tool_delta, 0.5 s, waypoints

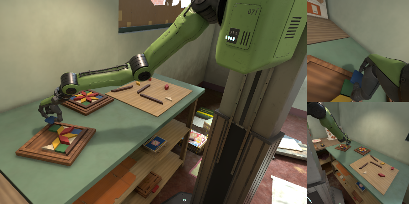R -402 516 729, -3 100 -2, -93 -2 36, 21, tips 17 21 107, 17 71 108, 6 45 64, -10 42 58. Base. Camera 572, 4 47 88, 100 -9 0

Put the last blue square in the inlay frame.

R498500500500500500485t499503498i500495498m500500500r500499501 B500500596
